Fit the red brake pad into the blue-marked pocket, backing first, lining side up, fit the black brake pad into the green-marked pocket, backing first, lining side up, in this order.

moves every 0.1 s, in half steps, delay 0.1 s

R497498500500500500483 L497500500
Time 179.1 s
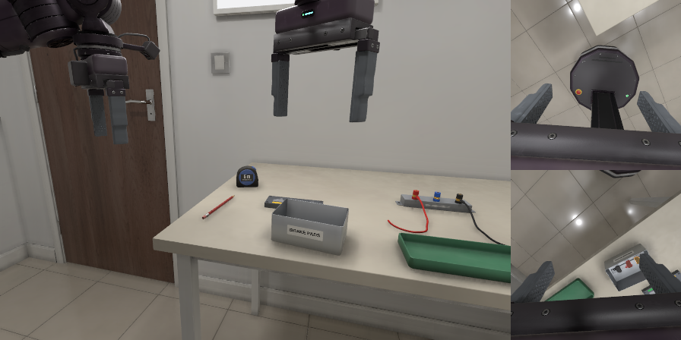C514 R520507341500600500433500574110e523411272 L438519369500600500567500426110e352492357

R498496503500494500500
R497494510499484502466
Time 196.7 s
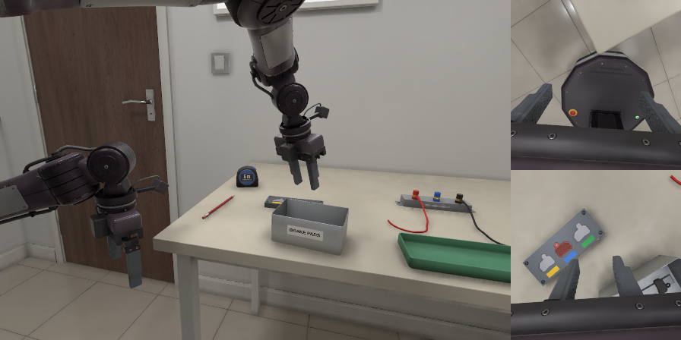C514 R533552409527594520559500419042e503469323 L437584370500600500567500426110e352557357

R510498452501538498500e509490489
R510498452501538498500e507492491
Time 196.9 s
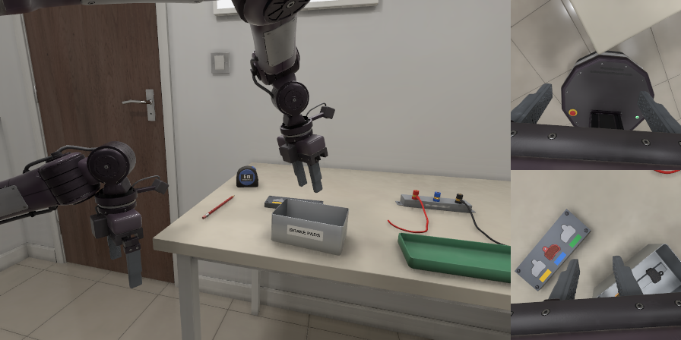C514 R534552404530594516546500411042e504468321 L437584369500600500567500426110e352557357

R510498452500538500500
R510500455500536500500
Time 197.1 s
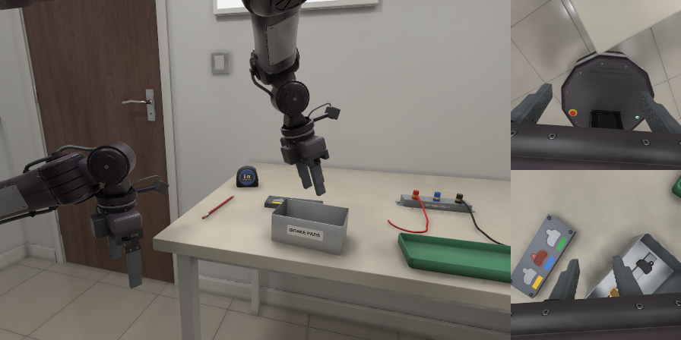C514 R535552399533594512533500405042e505467320 L437584369500600500567500426110e352557357

R510500455498536499500
R509500453498538499500e497490500
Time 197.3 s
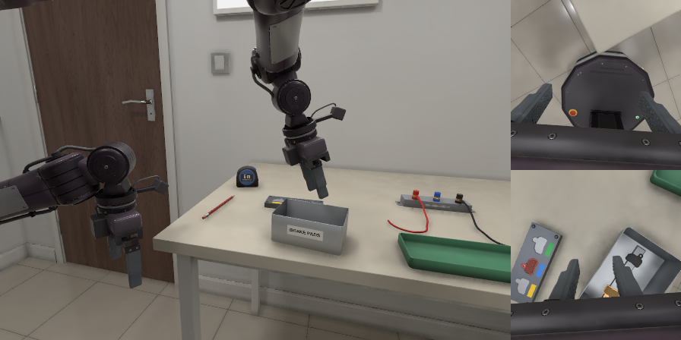C514 R537552394534594507519500402042e506468318 L437584369500600500567500426110e352557357

R507500455500538500500e496482499
R507498455500538500500e498490499
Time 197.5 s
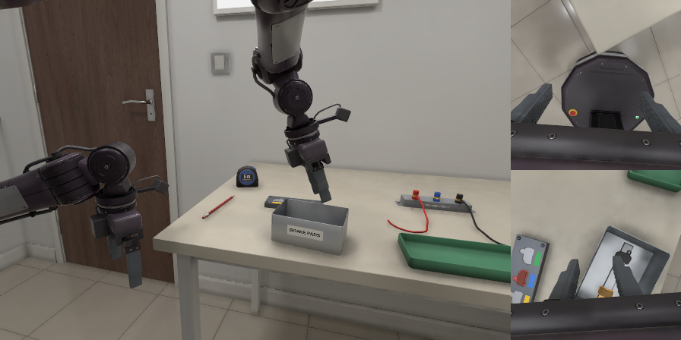C514 R538552389535594502505500400042e506465318 L438584370500600500567500426110e352557357

R507500459498538499500e492494507
R506500467498538499500e490498510
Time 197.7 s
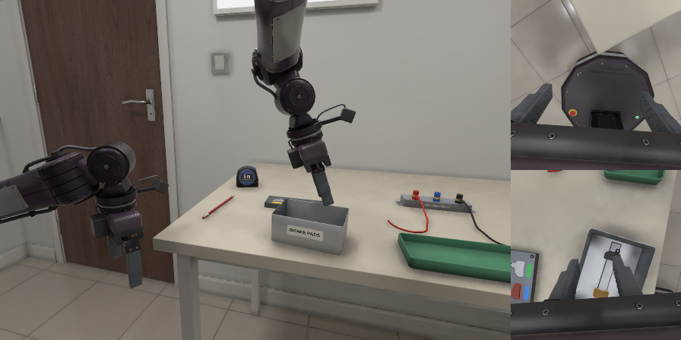C514 R539552385535594497490500400042e506464318 L437584369500600500567500426110e352557357

R503500474501536498500e490502515
R500502477500536500500e485500519
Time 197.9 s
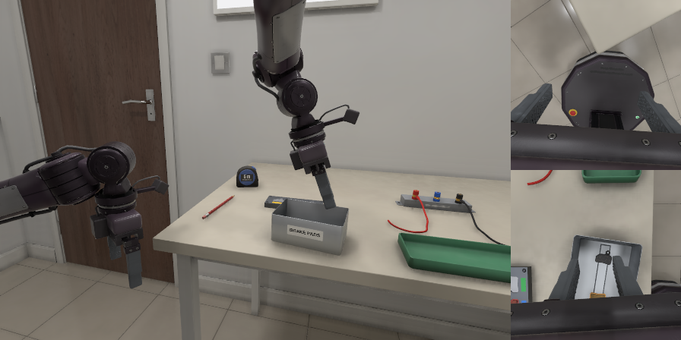C514 R539552382535593492476500403042e505464319 L437584369500600500567500426110e352557357

R500500484498532499500e481504524
R499498492498526499500
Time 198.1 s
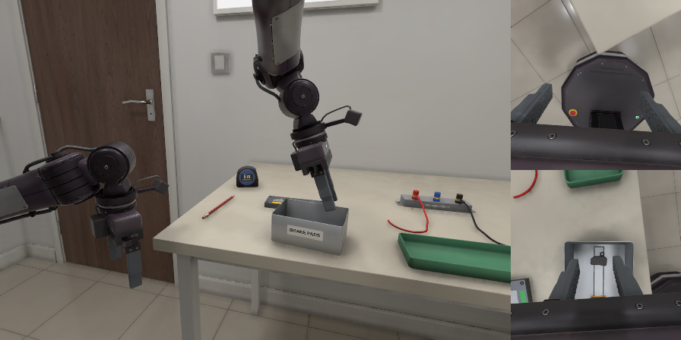C514 R540552379533593487463500407042e503464321 L437584369500600500567500426110e352557357

R498500496500516500500
hold
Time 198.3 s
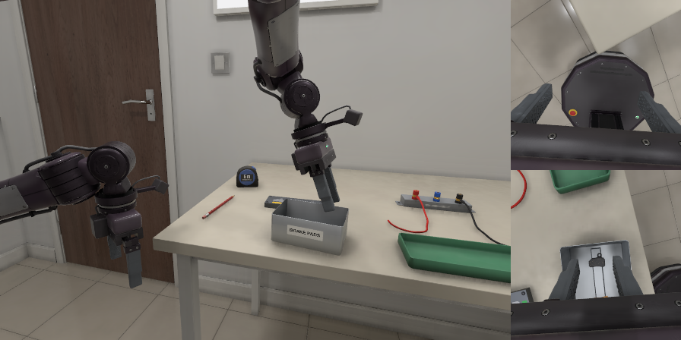C514 R539552379532593484455500411042e502465322 L437584370500600500567500426110e352557357

R498498496
hold
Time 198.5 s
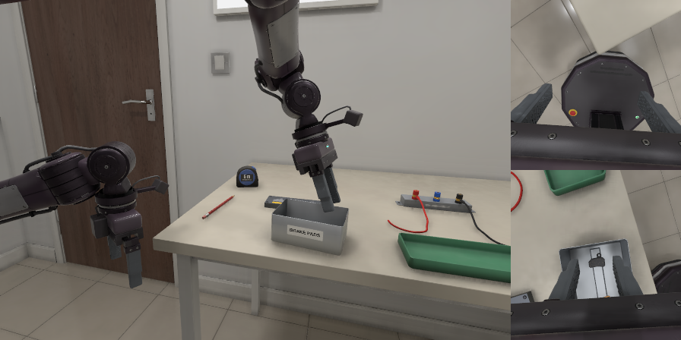C514 R539553379532593483454500411042e502465322 L437584370500600500567500426110e352557357

hold
hold
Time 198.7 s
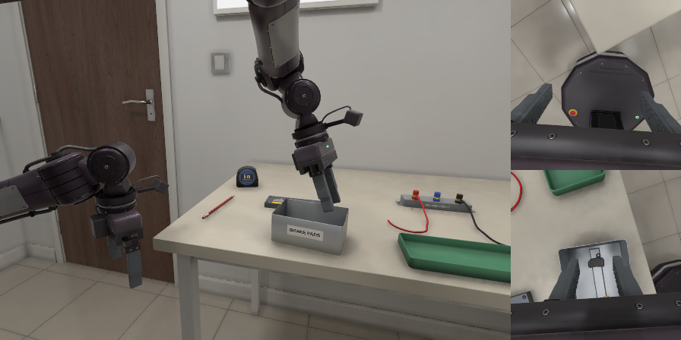C514 R539552379532593484454500411042e503465322 L437584369500600500567500426110e352557357

hold
R500498500
hold
R498500499
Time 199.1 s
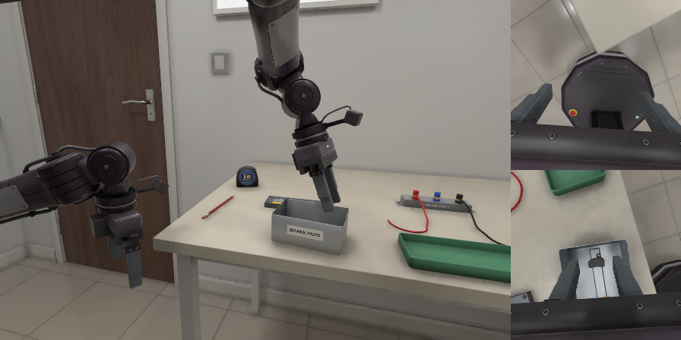C514 R540552379532593484454500411042e502465322 L437584369500600500567500426110e352557357

hold
hold
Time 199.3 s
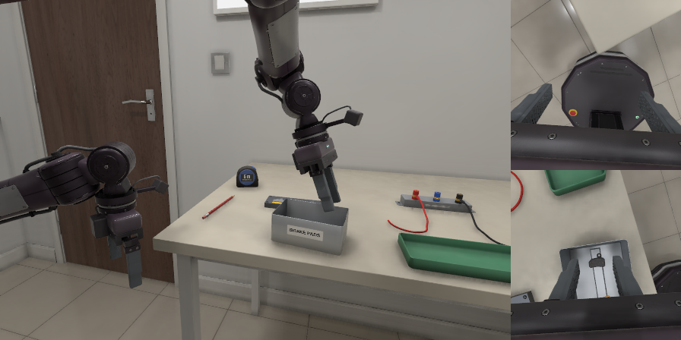C514 R540553379532593483454500411042e502465322 L437584369500600500567500426110e352557357

hold
R498516499
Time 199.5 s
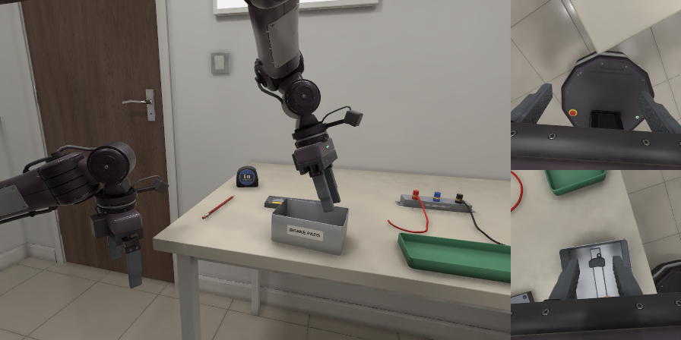C514 R540553379532593483454500411042e502465322 L437584369500600500567500426110e352557357

R498536499
R500552500
